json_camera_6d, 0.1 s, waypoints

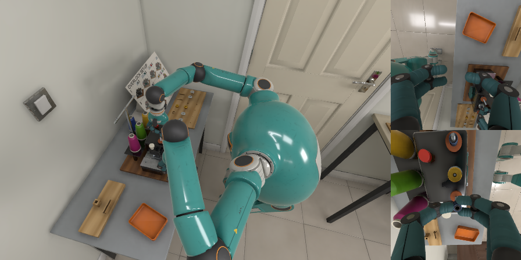R -167 19 936, -4 66 75, 97 20 -12, 4, tips 0 -12 129, 12 9 130, -12 10 130. L -63 161 696, -4 66 75, -97 -19 12, 30, tips 0 24 129, 12 -23 131, -12 -23 131. Base. Camera 918, 4 -66 -75
{"right": {"position": [-0.167, 0.019, 0.936], "rotation": [0.229, -0.727, 0.648, 0.972, 0.201, -0.118], "gripper": 0.004, "thumb": [0.000, -0.012, 0.129], "index": [0.012, 0.009, 0.130], "middle": [-0.012, 0.010, 0.130]}, "left": {"position": [-0.063, 0.161, 0.696], "rotation": [-0.224, 0.728, -0.648, -0.974, -0.195, 0.118], "gripper": 0.030, "thumb": [0.000, 0.024, 0.129], "index": [0.012, -0.023, 0.131], "middle": [-0.012, -0.023, 0.131]}, "base": [0.000, 0.000, 0.000]}

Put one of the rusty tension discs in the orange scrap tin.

{"right": {"position": [-0.140, -0.023, 0.956], "rotation": [0.242, -0.721, 0.649, 0.969, 0.215, -0.123], "gripper": 0.000, "thumb": [0.000, -0.007, 0.126], "index": [0.012, 0.006, 0.129], "middle": [-0.012, 0.005, 0.128]}, "left": {"position": [-0.088, 0.126, 0.754], "rotation": [-0.223, 0.725, -0.651, -0.974, -0.199, 0.112], "gripper": 0.030, "thumb": [0.000, 0.024, 0.129], "index": [0.012, -0.022, 0.130], "middle": [-0.012, -0.022, 0.130]}, "base": [0.000, 0.000, 0.000]}
